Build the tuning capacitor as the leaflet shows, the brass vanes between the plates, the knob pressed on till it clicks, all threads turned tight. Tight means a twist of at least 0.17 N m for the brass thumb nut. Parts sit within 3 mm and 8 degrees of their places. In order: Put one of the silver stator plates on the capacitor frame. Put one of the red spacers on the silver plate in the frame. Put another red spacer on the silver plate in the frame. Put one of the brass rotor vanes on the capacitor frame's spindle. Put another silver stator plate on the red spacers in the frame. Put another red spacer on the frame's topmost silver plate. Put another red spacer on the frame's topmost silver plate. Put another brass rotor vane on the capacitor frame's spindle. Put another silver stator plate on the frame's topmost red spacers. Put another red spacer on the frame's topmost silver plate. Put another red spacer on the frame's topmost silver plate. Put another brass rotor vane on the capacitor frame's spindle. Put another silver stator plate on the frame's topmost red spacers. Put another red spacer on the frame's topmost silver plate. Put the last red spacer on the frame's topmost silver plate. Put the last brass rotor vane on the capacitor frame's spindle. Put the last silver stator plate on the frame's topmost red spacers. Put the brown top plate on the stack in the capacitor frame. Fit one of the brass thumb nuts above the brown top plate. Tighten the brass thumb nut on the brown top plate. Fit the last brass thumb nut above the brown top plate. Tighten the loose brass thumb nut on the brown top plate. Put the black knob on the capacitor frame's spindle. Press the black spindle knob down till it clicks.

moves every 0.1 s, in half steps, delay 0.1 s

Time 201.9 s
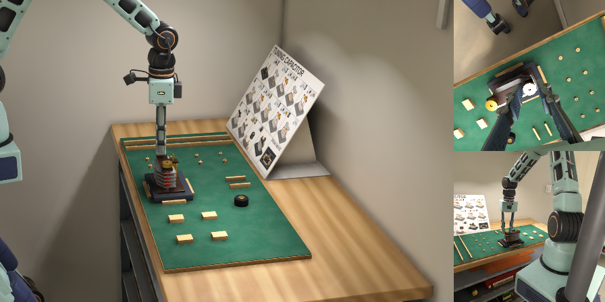C523 R468684697500600500493500600033e403560672

hold
hold
hold
hold
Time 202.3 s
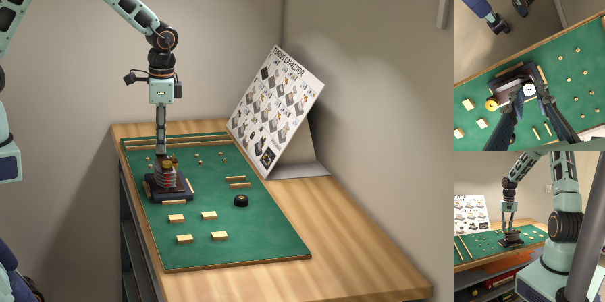C523 R468684697500600500493500600023e403560672

hold
R500500500500524500494
R500500500500566500500
R500500500500596500500
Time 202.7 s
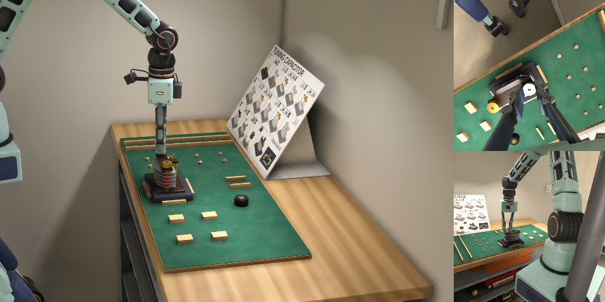C523 R468684697500600500525500597023e403560673

R500500500500606500500
R500500500500606500500
R500500500500604500500
R500500500498606499500
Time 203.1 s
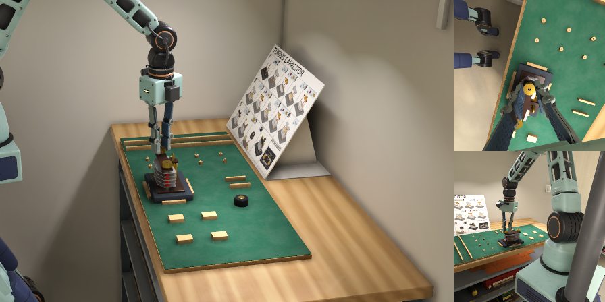C523 R468684697500600501581499559023e402559678

R500500500498606499500
R500500500500592500500
R501500498500560500500
R500500500500542500500
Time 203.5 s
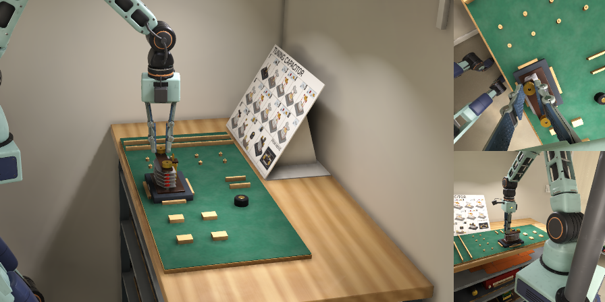C523 R468684697501600500600499499023e401559681

R500500500500536500500
R500500500500534500500
R501500498500534500500
R499500498500550500500
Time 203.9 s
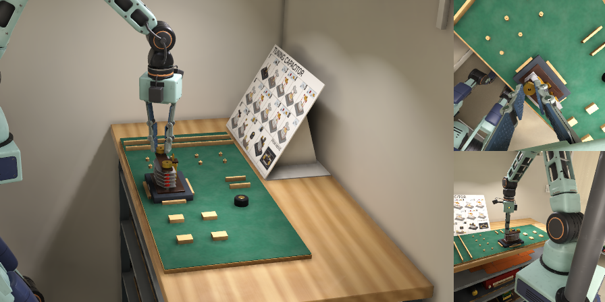C523 R468684697501600500596499472023e401559683

R499500498500578500500
R498500499500598500500
R498500499500604500500
R499500498500590500500
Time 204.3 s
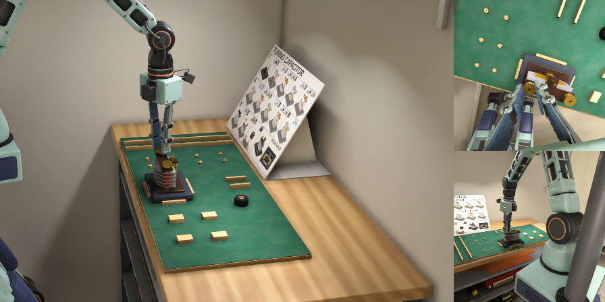C523 R468684697501600500558499419023e400559686

R499500498499562502500
R498500499499542502500
R498500499498536499500
R498500499498534499500
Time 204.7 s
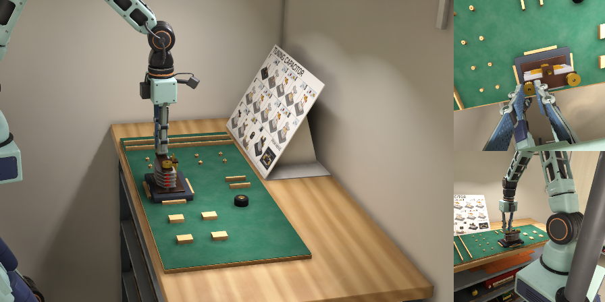C523 R468684697501600499520499402023e399559689

R499500498500534500500
R499500498500550500500
R498500499499578502500e497504524
R498500499499596502500
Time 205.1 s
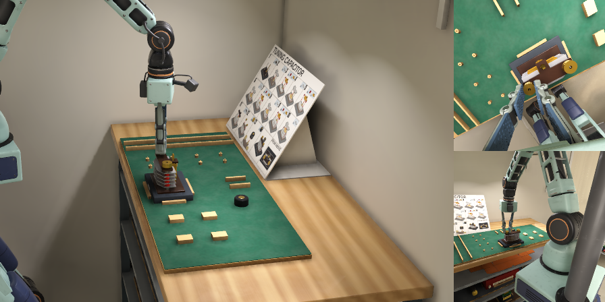C523 R468684697500600500482500402023e399559691

R498500499498604499500
R498500499498590499500
R498500499500562500500
R498500499500540500500
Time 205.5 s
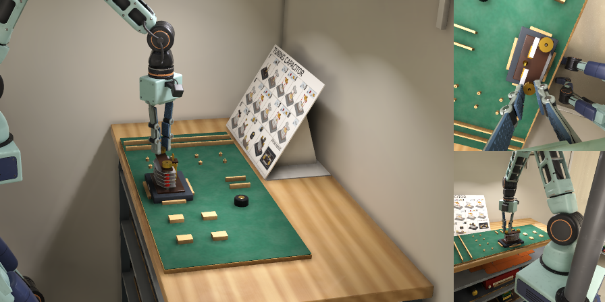C523 R468684697500600499427500431023e398560695

R498500499499536502500
R498500499499536502500
R498500499500534500500
R498500499500548500500
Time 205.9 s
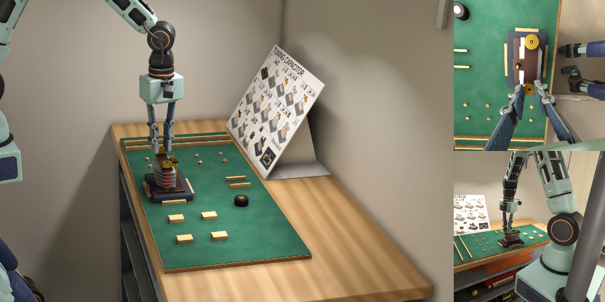C523 R468684697500600500412500453023e398560697

R498500499500578500500
R498500499498600499500
R500500500498606499500
R500498500500604500500
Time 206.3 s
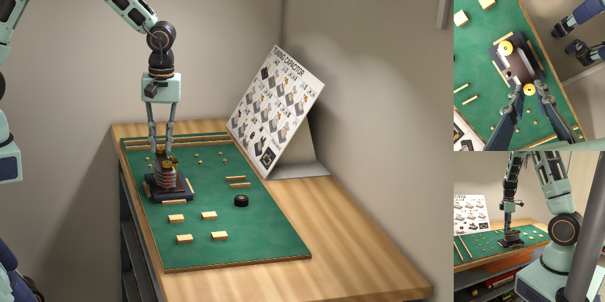C523 R468684697500600500402500518023e398561702

R500498500500604500500
R500498500500606500500
R501498498500608500500
R501498498498604499500
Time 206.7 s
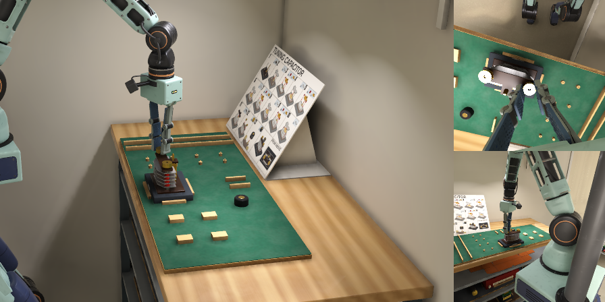C523 R468684697500600500444499583023e397563708

R501498498498604499500
R501498498498582499500
R501498498500540500500
hold
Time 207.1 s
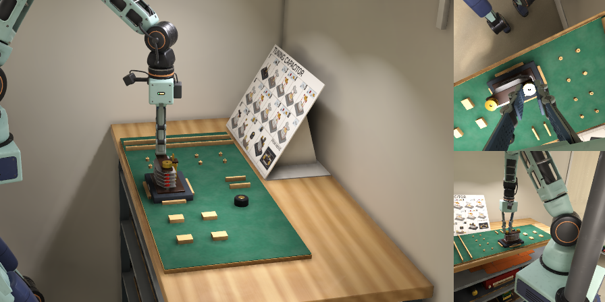C523 R468684697500600501496499600023e396565713

hold
R501498498498498499510
hold
hold
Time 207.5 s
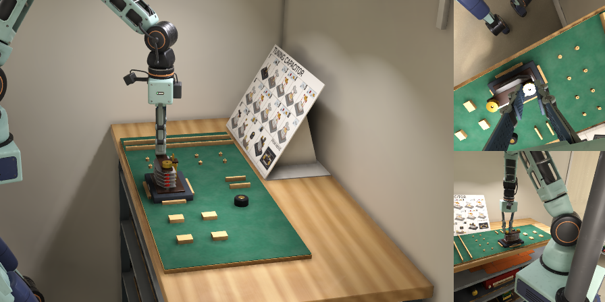C523 R468683697500600500497500600033e396565714

hold
R499502502500492500500
R499502502501456502500
R500500500501418502500
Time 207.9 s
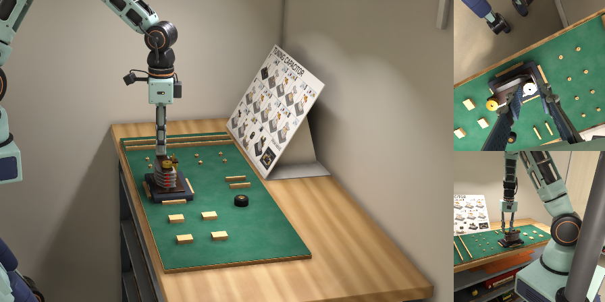C523 R468684697499600500483500599033e396565712

R501498498500400500500
R498498499500394500500
R499500502500396500500
R502500501502394501500
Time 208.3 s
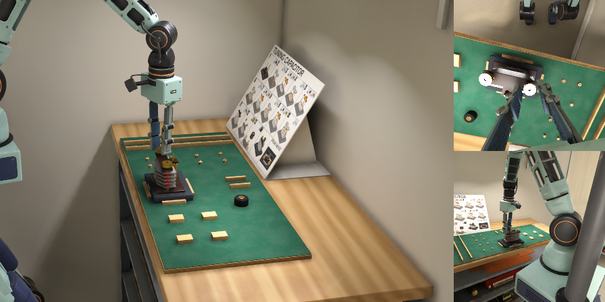C523 R468684697499600499419500559033e397562705

R500500500502394501500
R500500500500394500500
R498500499500396500500
R500500500502396501500
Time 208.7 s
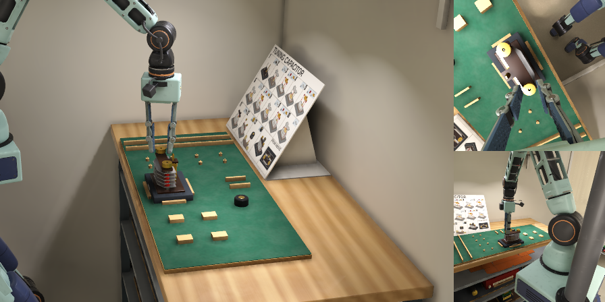C523 R468684697500600499401500485033e398561699

R500500500502394501500
R500500500500394500500
R500500500500394500500
R500500500500396500500
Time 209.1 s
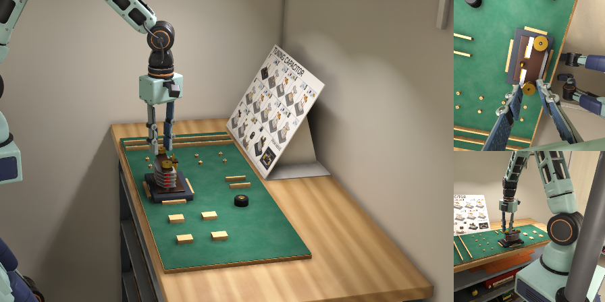C523 R468684697500600499441499419033e399560694

R500500500500396500500
R499500502499396502500
R500500500499394502500
R500500500500396500500
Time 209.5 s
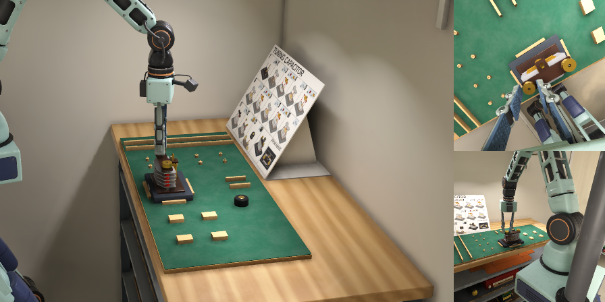C523 R468684697500600499516499401033e399559689

R500500500502396501500
R500500500502394501500
R500500500500396500500
R500500500500396500500
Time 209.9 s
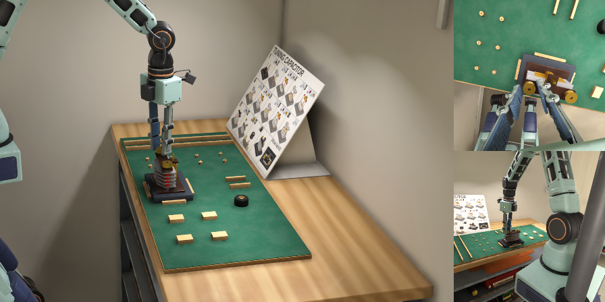C523 R468684697501600500581499441033e400559685

R500500500500394500500
R500500500500394500500
R500500500500396500500
R500500500500396500500
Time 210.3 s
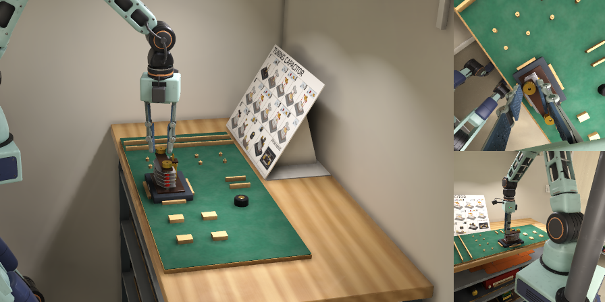C523 R468684697501600500599499515033e401559681

R500500500502394501500
R500500500502394501500
R500500500500394500500
R500500500500396500500
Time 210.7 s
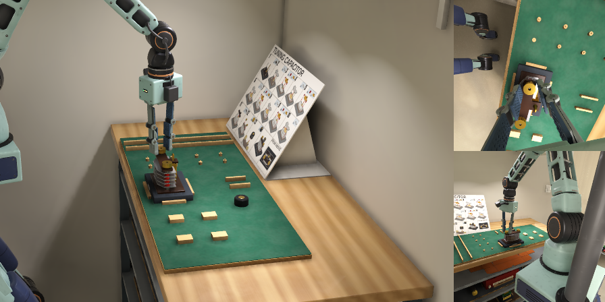C523 R468684697500600500559500581033e402559676

R500500500500394500500
R500500500500404500500
R500500500500440500500
hold
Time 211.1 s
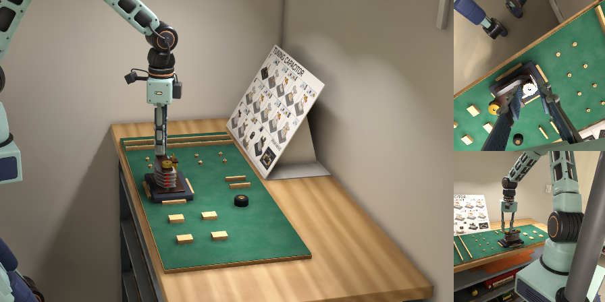C523 R468684697500600500498500600033e403560672

R500500500500496500500
R500500500500500500485
hold
hold
